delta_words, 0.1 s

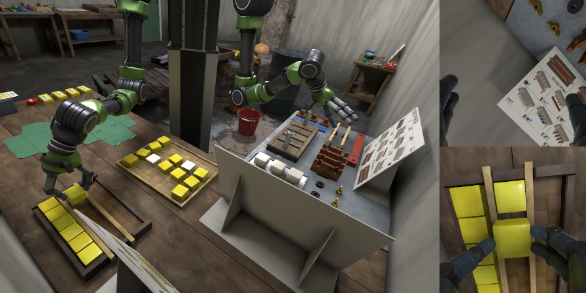R -384 535 451, 0 100 0, 60 0 80, 41, tips 0 -29 145, 12 29 147, -12 29 147. L 479 335 681, 60 56 -57, 20 59 79, 126, tips 0 75 145, 12 -74 147, -12 -74 147. Base. Camera 622, 6 58 81, 99 -11 0

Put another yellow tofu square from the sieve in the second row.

R left 1 down 18 away 1 close 14t500507498i500494499m500494499 L right 0i500500500m500500500 B500500500
